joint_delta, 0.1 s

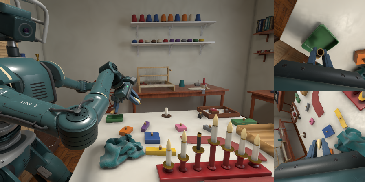R joints 72 23 -63 108 -133 86 -72, 528 -2 1019, 61 29 -74, -36 -73 -58, 17. L joints 42 60 -40 88 -104 105 43, 423 401 841, -20 -8 -98, 41 -91 -1, 19. Torso joints 362. Base. Camera 419 -668 1206, 16 97 -20, 99 -17 -3

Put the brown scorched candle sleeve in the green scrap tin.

R500500500500500500500497 L494502500499498494504496 B500500500
